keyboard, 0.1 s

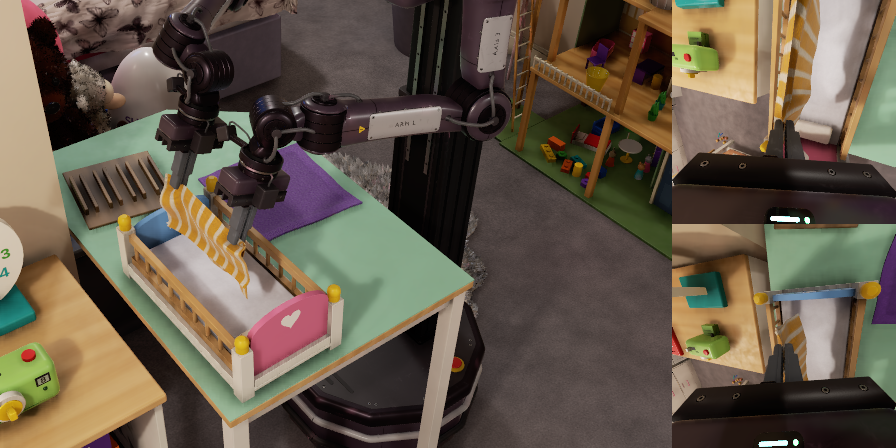R -237 998 1243, -27 93 -23, 72 36 59, 2. L -125 996 1103, -28 93 -23, 72 36 59, 3. Base. Camera 1964, 2 66 75, 100 -4 0

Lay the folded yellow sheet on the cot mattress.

R> a8 f8 s7 l1 L> a9 f8 s7 i1 l1 x3
